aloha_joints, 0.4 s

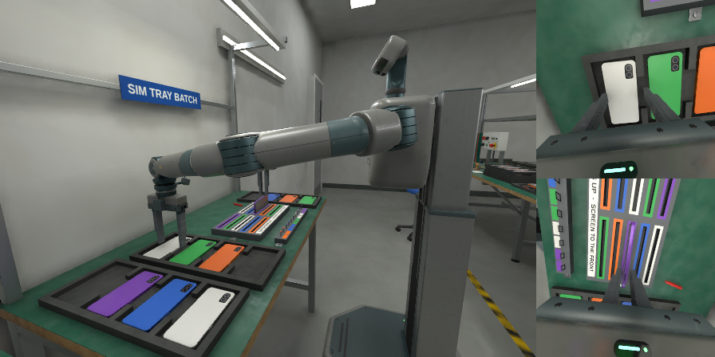R joints 83 24 -86 98 -96 92 -17, 605 -71 902, 0 0 -100, 100 1 0, 19. L joints 81 38 -90 56 87 -82 -71, 753 406 834, -1 0 -100, -100 -1 1, 84. Torso joints 683. Base. Camera 152 997 1193, 37 -91 -19, -93 -37 -2
[1.420, 0.667, -1.565, 0.984, 1.521, -1.434, -1.245, 0.65, 1.457, 0.421, -1.499, 1.709, -1.679, 1.610, -0.295, 0.15, 0.683, 0.000, 0.000, 0.000]

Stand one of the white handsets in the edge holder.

[1.422, 0.654, -1.572, 0.956, 1.526, -1.427, -1.260, 0.65, 1.457, 0.421, -1.499, 1.708, -1.679, 1.610, -0.295, 0.15, 0.683, 0.000, 0.000, 0.000]
